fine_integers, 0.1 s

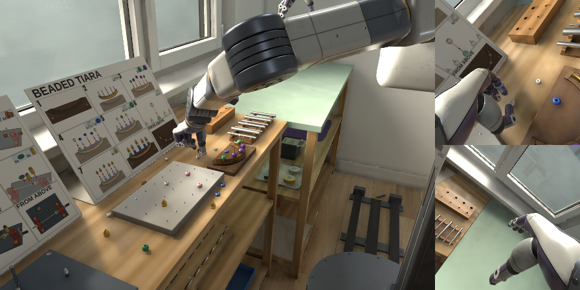R 431 -281 356, 0 0 -100, 100 0 0, 96, tips 15 -12 123, 21 106 124, 4 106 125, -13 107 122, -28 104 102. L 567 211 21, -5 -10 -99, -87 50 0, 10, tips 17 -29 107, 18 -64 108, 7 -44 74, -10 -40 66, -21 -39 59. Base. Camera 113 969 475, 41 -80 -44, -89 -45 -1
43102,-28113,35572,-22206,-22220,-1,9600,1494,-1204,12306,2111,10565,12424,395,10633,12532,-1255,10668,12163,-2814,10436,10223,56742,21137,2099,15214,-26378,841,962,1714,-2938,10658,1767,-6430,10789,659,-4370,7417,-987,-4010,6578,-2143,-3856,5949,0,0,0

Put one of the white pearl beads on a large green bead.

43114,-28099,35568,-22208,-22223,5,9600,1492,-1200,12307,2112,10562,12425,393,10631,12533,-1256,10666,12164,-2814,10435,10224,56742,21137,1199,15214,-26382,841,941,1724,-2943,10692,1725,-6411,10783,657,-4313,7335,-991,-4014,6533,-2149,-3913,5895,-1,-12,2
